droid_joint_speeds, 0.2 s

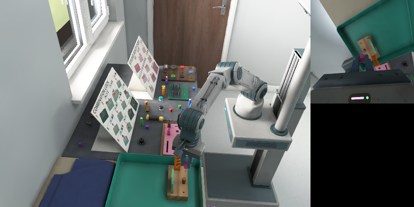R joints -45 49 25 51 -19 83 -4, 431 545 215, 0 1 -100, 93 -37 0, 16. Torso joints 470. Base. Camera 492 1189 1005, 7 -79 -61, -100 -9 0

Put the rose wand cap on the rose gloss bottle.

[0.54, -0.29, 0.46, 0.69, -0.23, -0.24, -1.15, 1.00, 0.001, 0.000, 0.000, 0.00]
